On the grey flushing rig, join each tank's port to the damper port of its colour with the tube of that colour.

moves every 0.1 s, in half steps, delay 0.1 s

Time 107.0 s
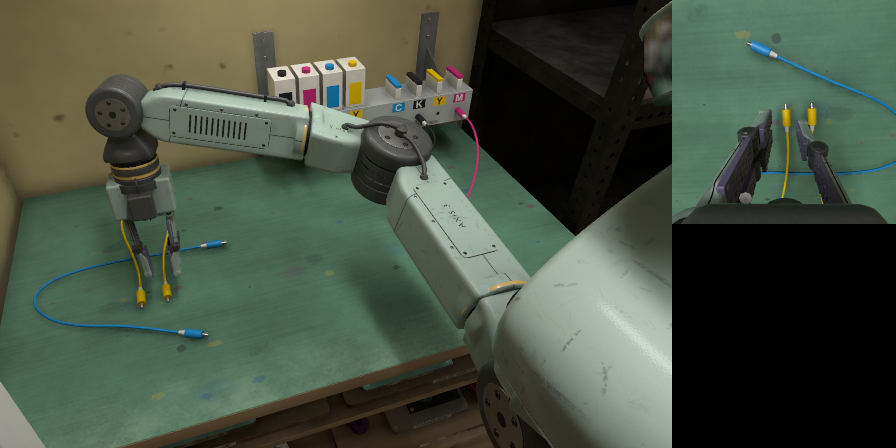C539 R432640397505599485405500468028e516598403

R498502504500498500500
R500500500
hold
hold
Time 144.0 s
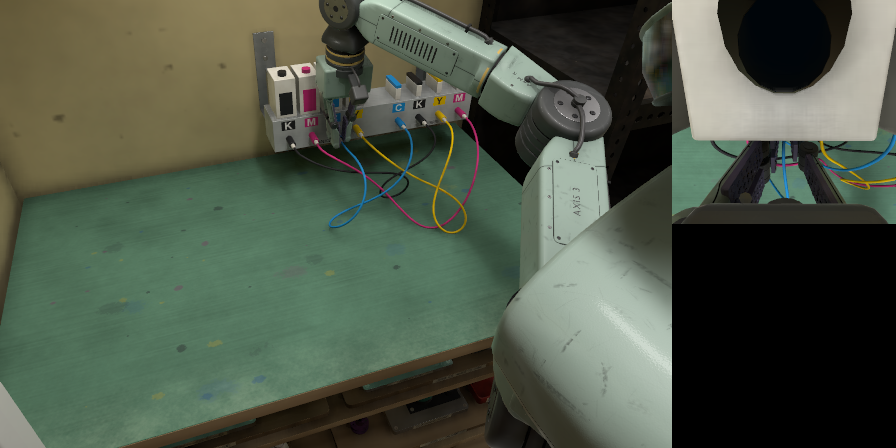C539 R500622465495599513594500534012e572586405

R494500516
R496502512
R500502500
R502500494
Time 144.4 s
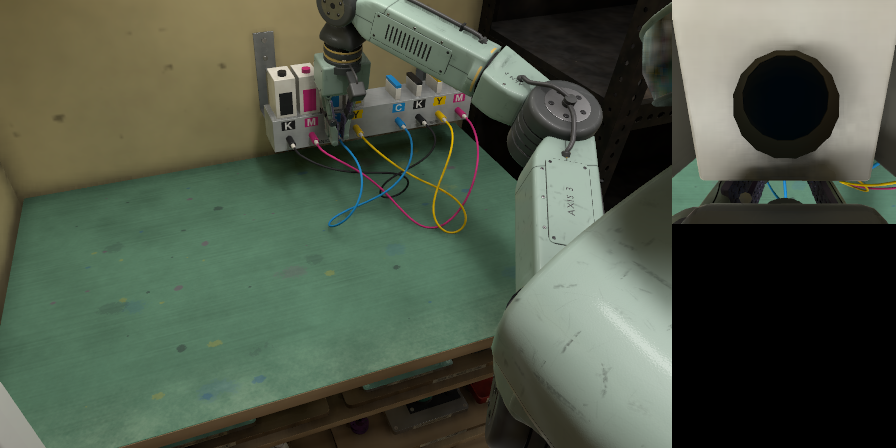C539 R499622467495599513594500534012e571586406

R502500494
R502500494
hold
hold
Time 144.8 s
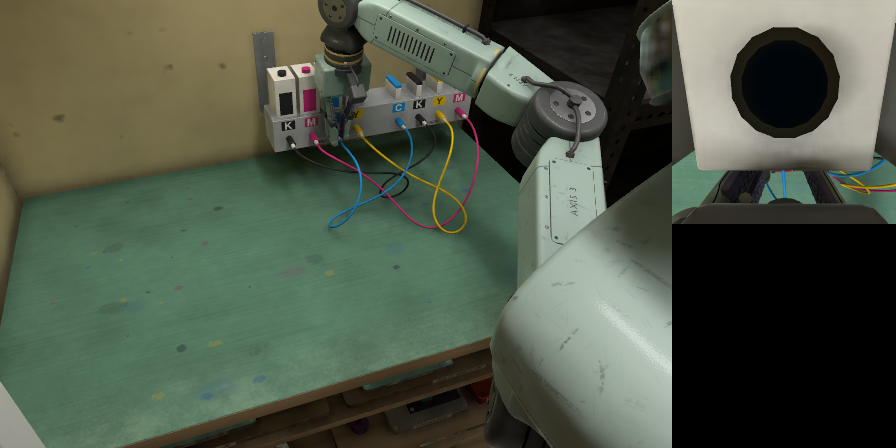C539 R500622467495599514594500534012e572586405

R502500494498500498514
hold
hold
hold
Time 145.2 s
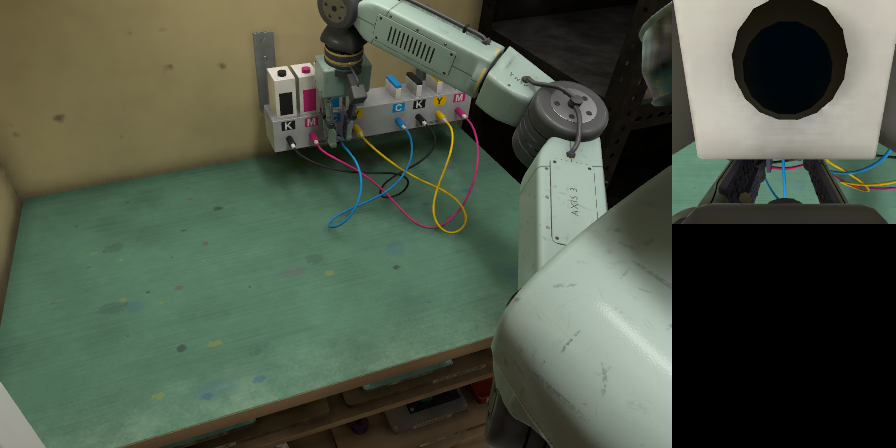C539 R500622466495599514594500534026e572586405

hold
hold
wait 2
R502486494500500500514
R506470486e510482490
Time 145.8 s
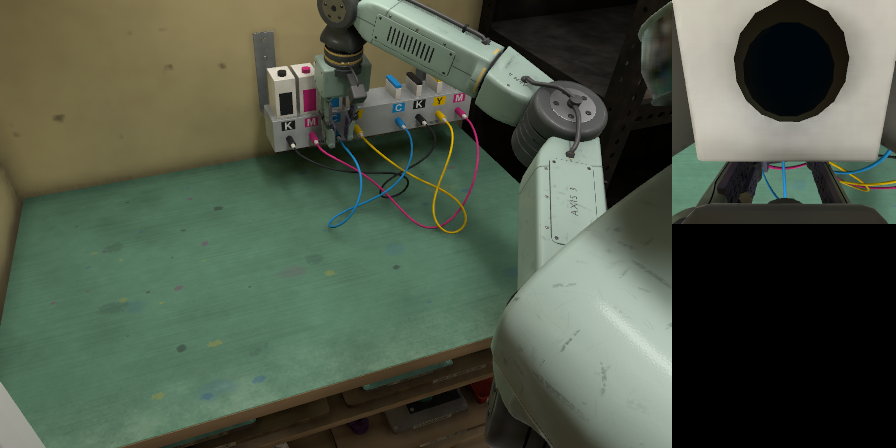C539 R500621466495599513594500534028e572586405

R516448466506500502500e532468480
R527436446514500504500e560464469
R539440428522500506500e589468457
R547456419526500508500e603478449
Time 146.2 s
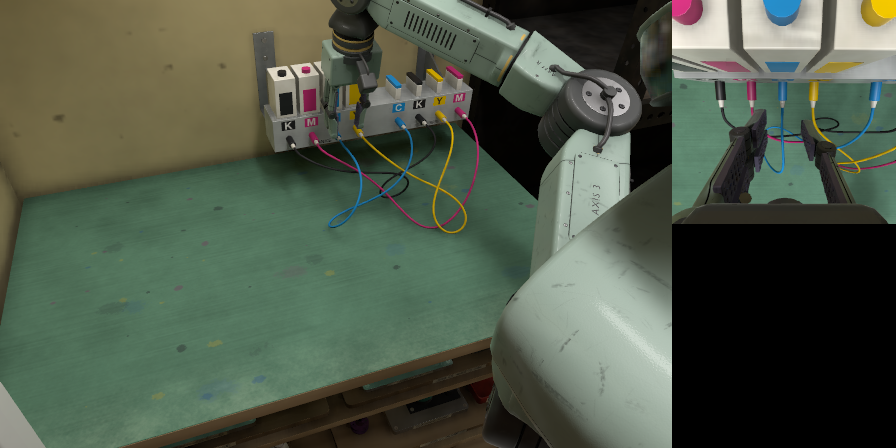C539 R505610455493597523594499534040e584579399

R551470413526500510500e609488441
R551480413526500510500e603496437
R547488417524500508500e589502441
R541494427518500506500e569508451
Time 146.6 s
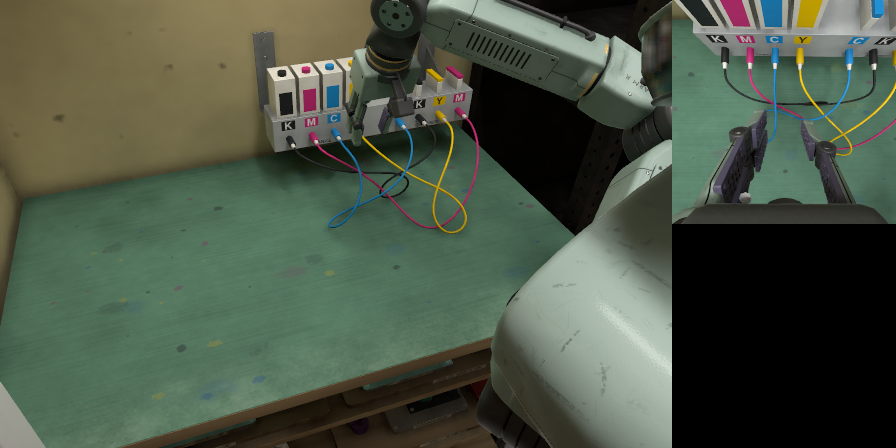C539 R515605437487590542594498534040e605577386

R529498446510500504500e544508467
R518500468e524506480
R508500486
hold
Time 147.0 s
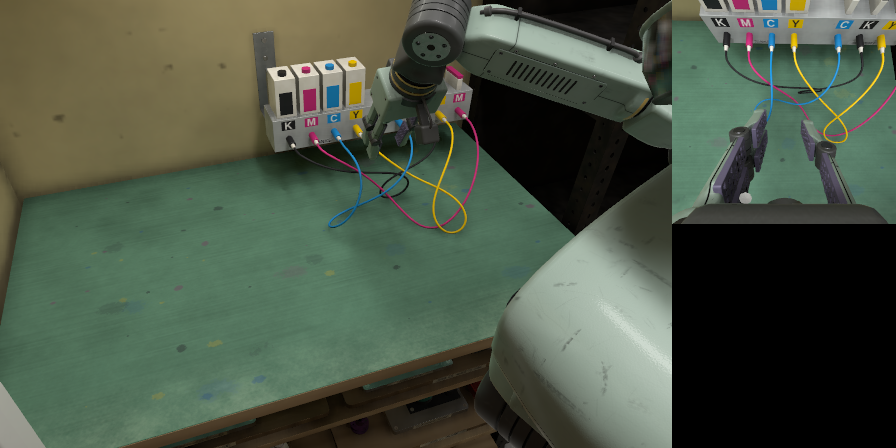C539 R519604429485587547594498534040e612579380

hold
hold
hold
hold
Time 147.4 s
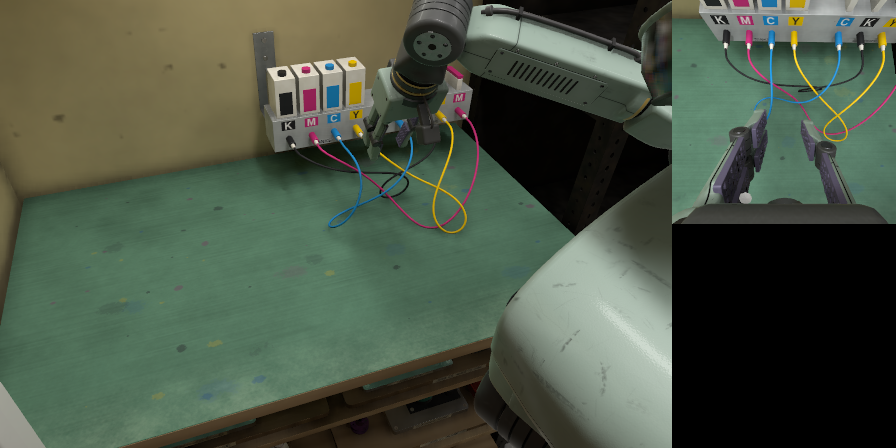C539 R519604429485587546594498534040e612579380

hold
hold
hold
hold
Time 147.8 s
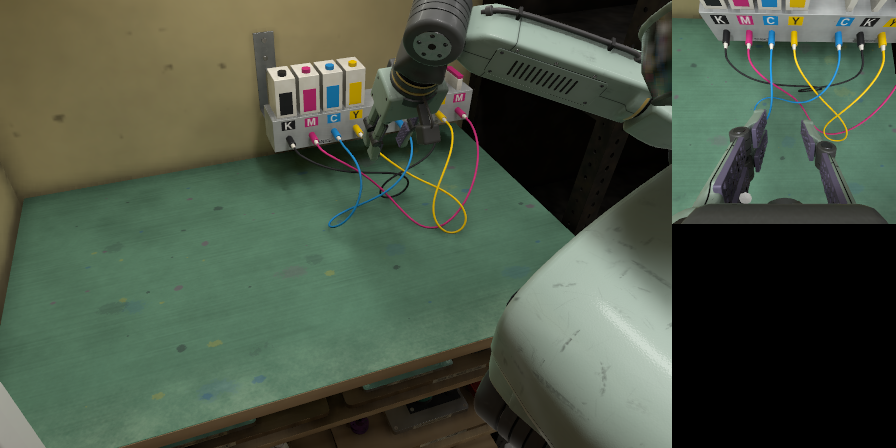C539 R519604429485587546594498534040e612579380

hold
hold
hold
hold
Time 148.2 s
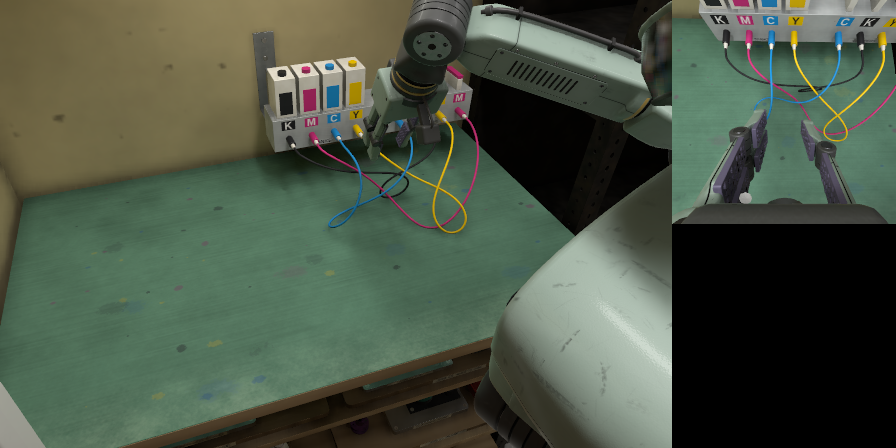C539 R519604429485587546594498534040e612579380

done
